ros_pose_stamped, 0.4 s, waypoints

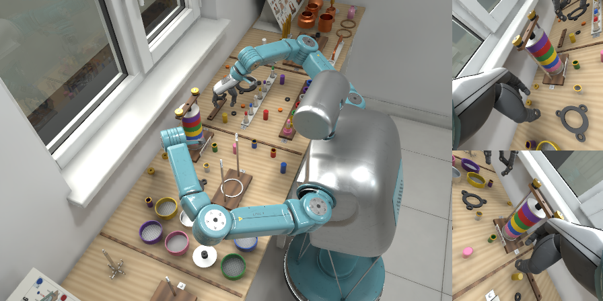R 589 -124 182, 0 -1 -100, 87 50 -1, 25, tips 14 19 124, 15 74 125, 7 44 74. L 639 175 183, 0 0 -100, -76 65 0, 25, tips 15 -19 124, 15 -74 125, 6 -44 74. Base. Camera 86 829 1177, 31 -57 -76, -91 -42 -5
right_pose: {position: {x: 0.5893, y: -0.1244, z: 0.1822}, orientation: {x: -0.501, y: -0.865, z: 0.004, w: 0.000}}
right_gripper: {position: 0.0249}
right_thumb: {thumb_x: 0.0145, thumb_y: 0.0192, thumb_z: 0.1239}
right_index: {index_x: 0.0152, index_y: 0.0745, index_z: 0.1252}
right_middle: {middle_x: 0.0066, middle_y: 0.0438, middle_z: 0.0738}
left_pose: {position: {x: 0.6389, y: 0.1749, z: 0.1835}, orientation: {x: -0.421, y: 0.907, z: 0.001, w: 0.002}}
left_gripper: {position: 0.0245}
left_thumb: {thumb_x: 0.0150, thumb_y: -0.0192, thumb_z: 0.1242}
left_index: {index_x: 0.0153, index_y: -0.0739, index_z: 0.1251}
left_middle: {middle_x: 0.0062, middle_y: -0.0437, middle_z: 0.0739}
base: {forward: 0.0000, left: 0.0000, turn_left: 0.000}

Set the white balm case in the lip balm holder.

right_pose: {position: {x: 0.5885, y: -0.1246, z: 0.1820}, orientation: {x: -0.500, y: -0.866, z: 0.003, w: 0.001}}
right_thumb: {thumb_x: 0.0146, thumb_y: 0.0193, thumb_z: 0.1239}
right_index: {index_x: 0.0148, index_y: 0.0746, index_z: 0.1251}
right_middle: {middle_x: 0.0066, middle_y: 0.0436, middle_z: 0.0736}
left_pose: {position: {x: 0.6386, y: 0.1741, z: 0.1837}, orientation: {x: -0.422, y: 0.907, z: 0.000, w: -0.001}}
left_thumb: {thumb_x: 0.0151, thumb_y: -0.0192, thumb_z: 0.1242}
left_index: {index_x: 0.0153, index_y: -0.0732, index_z: 0.1251}
left_middle: {middle_x: 0.0067, middle_y: -0.0436, middle_z: 0.0736}
base: {forward: 0.0064, left: 0.0104, turn_left: -0.001}
